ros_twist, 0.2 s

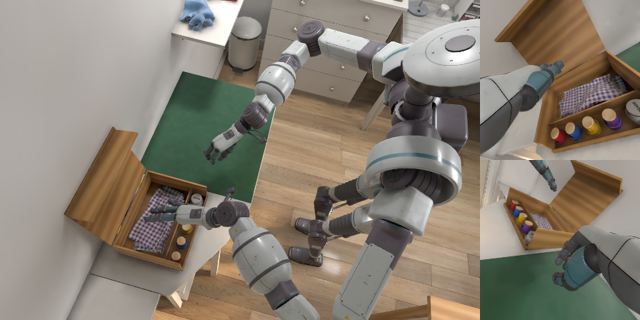R 633 75 89, 20 22 -96, 68 67 29, 17, tips 22 39 153, 30 77 155, 5 76 155. L 647 406 152, 22 11 -97, -95 -20 -24, 36, tips 75 -127 92, 38 -177 119, 6 -190 126. Base. Camera 440 741 1328, 7 -49 -87, -95 -29 9

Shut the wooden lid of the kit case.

right_twist: {linear: {x: 0.000, y: 0.000, z: 0.000}, angular: {x: 0.00, y: 0.00, z: 0.00}}
right_gripper: {position: 0.017}
right_thumb: {thumb_x: 0.000, thumb_y: 0.000, thumb_z: 0.000}
right_index: {index_x: 0.000, index_y: 0.000, index_z: 0.000}
right_middle: {middle_x: 0.000, middle_y: 0.000, middle_z: 0.000}
left_twist: {linear: {x: 0.007, y: -0.053, z: 0.097}, angular: {x: 0.14, y: 0.04, z: 0.43}}
left_gripper: {position: 0.035}
left_thumb: {thumb_x: -0.016, thumb_y: -0.001, thumb_z: -0.001}
left_index: {index_x: 0.000, index_y: 0.000, index_z: 0.000}
left_middle: {middle_x: 0.000, middle_y: 0.000, middle_z: 0.000}
cmd_vel: {linear: {x: 0.000, y: 0.000}, angular: {z: 0.00}}
